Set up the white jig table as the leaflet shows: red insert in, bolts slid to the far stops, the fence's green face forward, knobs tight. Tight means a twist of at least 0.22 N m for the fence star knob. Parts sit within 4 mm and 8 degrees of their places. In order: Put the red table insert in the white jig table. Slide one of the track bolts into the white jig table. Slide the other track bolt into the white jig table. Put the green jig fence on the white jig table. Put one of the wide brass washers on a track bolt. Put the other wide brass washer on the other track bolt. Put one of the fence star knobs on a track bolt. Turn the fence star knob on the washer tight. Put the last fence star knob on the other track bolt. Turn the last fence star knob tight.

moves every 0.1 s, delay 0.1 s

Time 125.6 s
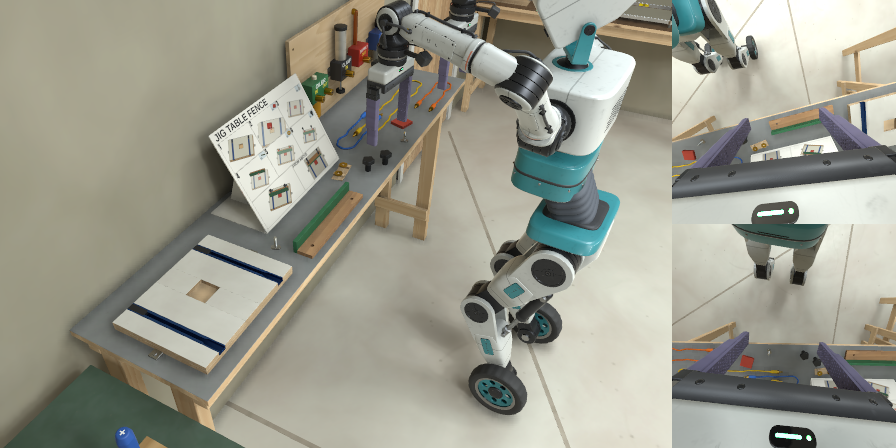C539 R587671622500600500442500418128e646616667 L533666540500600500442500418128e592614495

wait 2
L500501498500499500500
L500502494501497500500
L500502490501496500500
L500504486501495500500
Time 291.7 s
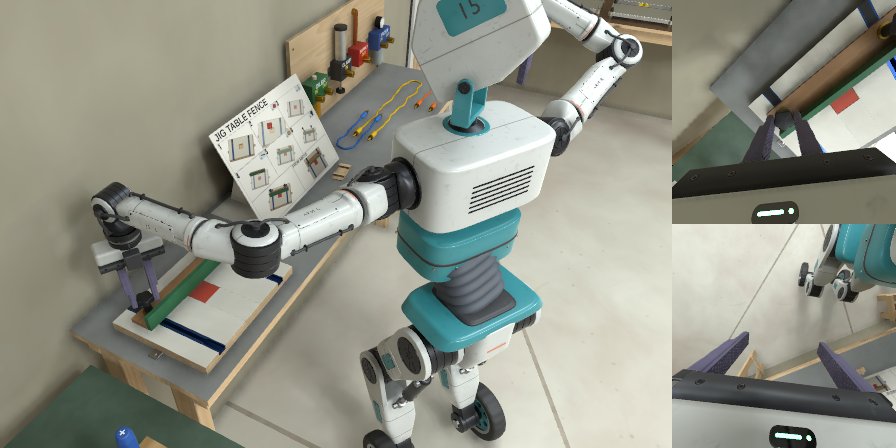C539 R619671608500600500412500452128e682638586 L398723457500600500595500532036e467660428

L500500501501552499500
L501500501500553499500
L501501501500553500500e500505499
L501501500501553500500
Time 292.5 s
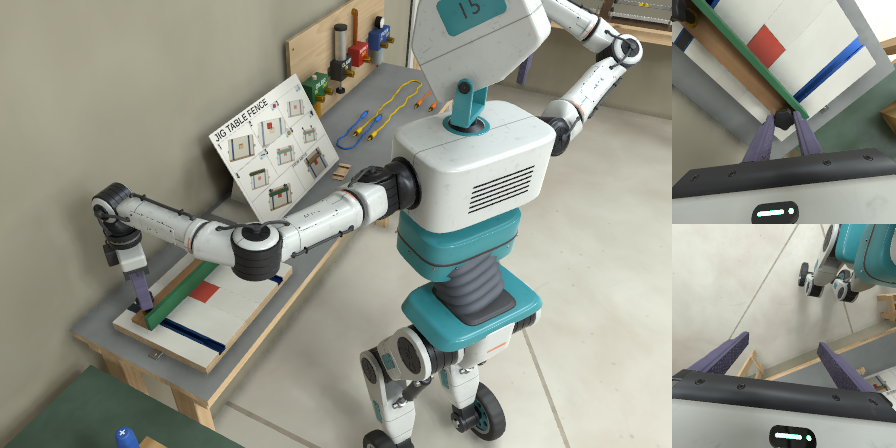C539 R619671608500600500412500452128e682638586 L397723457499600500527501404036e467661428

L501501500499553499500
L501501500499553499500
L501501500500553499500
L501501499500552500500
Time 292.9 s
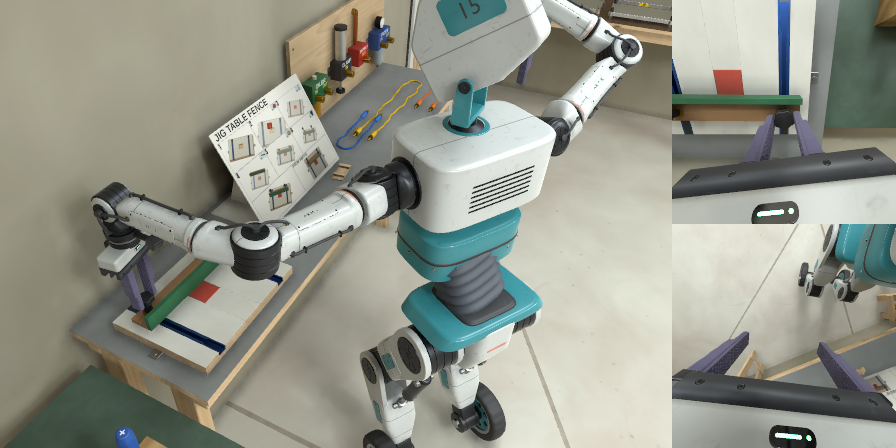C539 R619671608500600500412500452128e682638586 L397723457500600500448500415036e467661428

L501501499500552500500e499503500
L501501499499553500500
L500501499499553500500
L500501499500552500500
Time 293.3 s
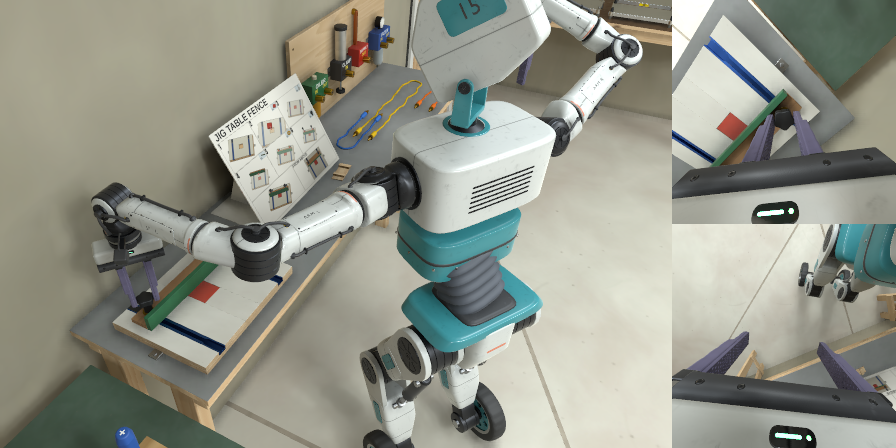C539 R619671608500600500412500452128e682638586 L398723457500600500402500479036e467661428

L500501499500552500500
L500501499499553500500
L500501499499553500500
L500501499500552500500e499504500
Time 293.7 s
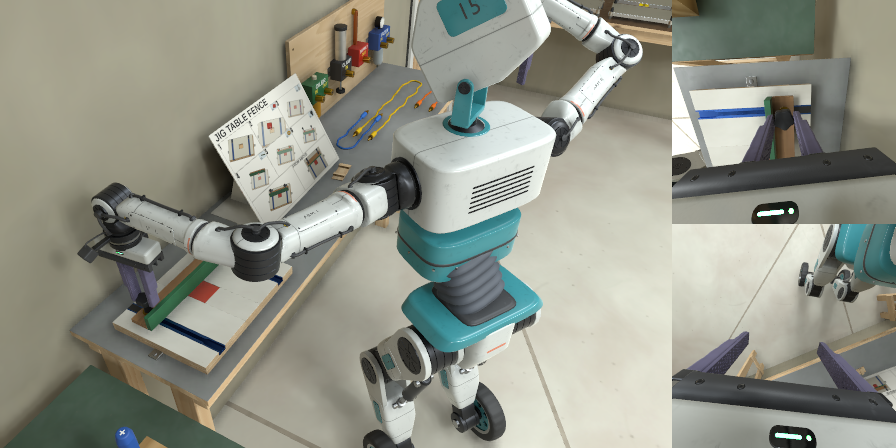C539 R619671608500600500412500452128e682638586 L398723457500600500418500557036e467661428

L499501499500552500500
L499501500500553500500
L499501500500553501500
L499501500500549501500
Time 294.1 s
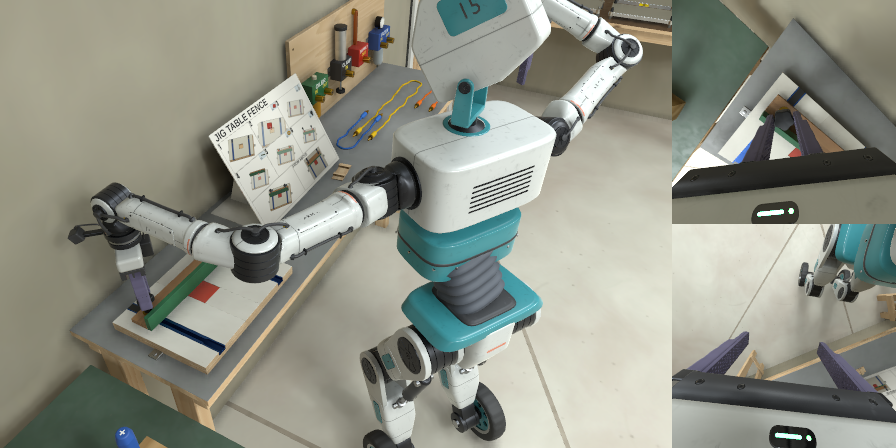C539 R619671608500600500412500452128e682638586 L398723457501600500484500599036e467662428

L499501500500530501500
L499501500500510500500
hold
hold
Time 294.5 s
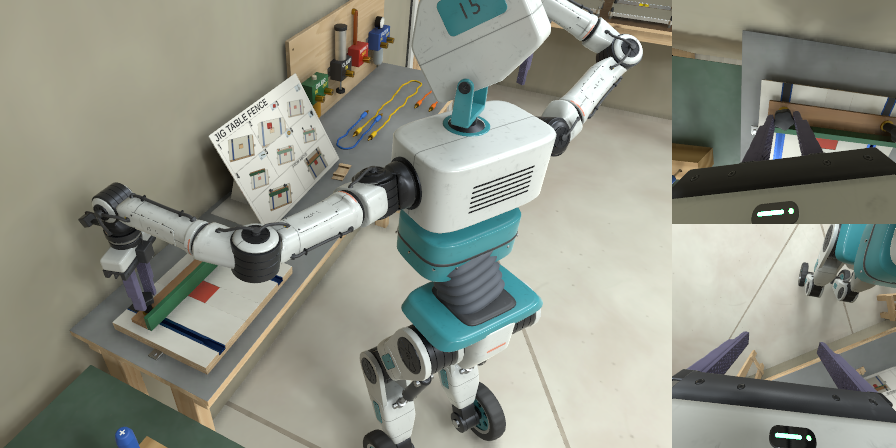C539 R619671608500600500412500452128e682638586 L398723457500600500521500598036e467662428

L499501500500500501510
hold
hold
hold
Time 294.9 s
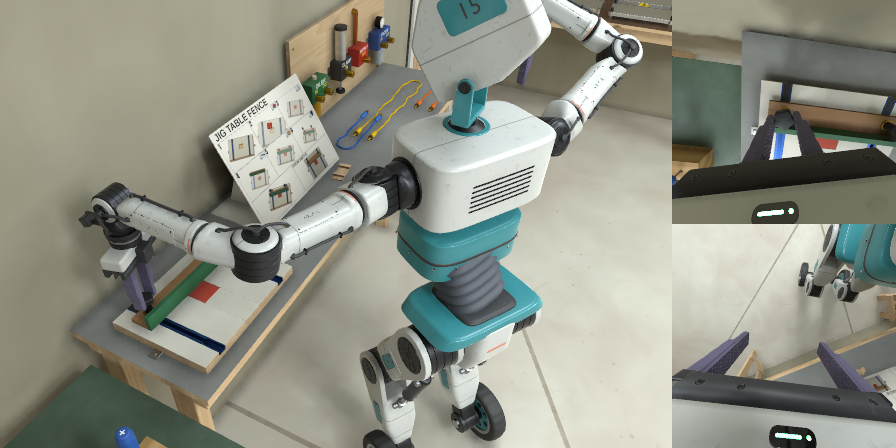C539 R619671608500600500412500452128e682638586 L398723457500600500521500598039e467662428

L500500500
hold
L500499501500496500500
L500500501500477500500
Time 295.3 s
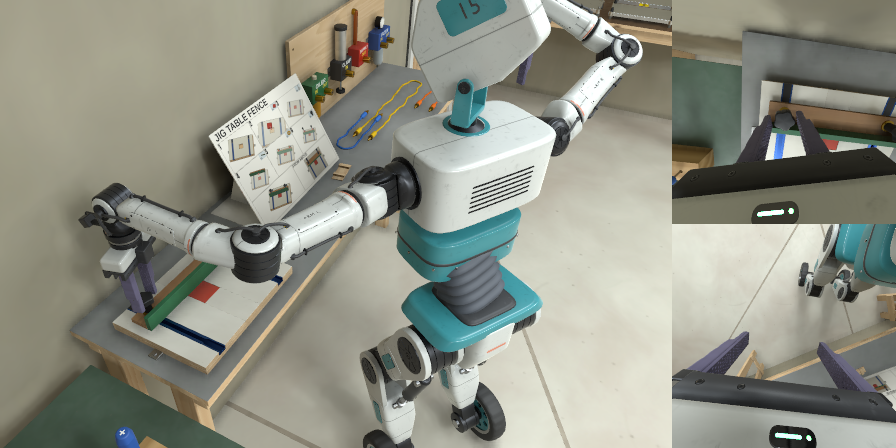C539 R619671608500600500412500452128e682638586 L398723457500600500520500598046e467662428

L500501500500458500500
L500500499500450500500
L500500500500448500500e500503500
L500500500500447500500
